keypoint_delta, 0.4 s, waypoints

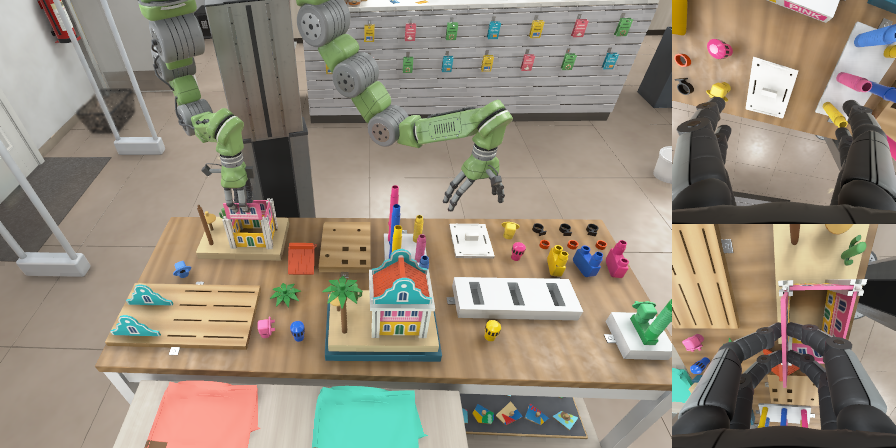R -308 793 944, -1 100 -8, 6 8 99, 0, tips 19 -5 146, 18 9 146, -18 8 146, -18 -6 146. L 358 785 937, 0 100 0, -98 0 -20, 126, tips 18 74 147, 18 -74 147, -18 -74 147, -18 74 147. Base. Camera 986, -3 68 73, 100 4 0

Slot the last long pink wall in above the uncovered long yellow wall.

R500543500t500515491i500476487m500477487r500522487 L500500500 B500500500
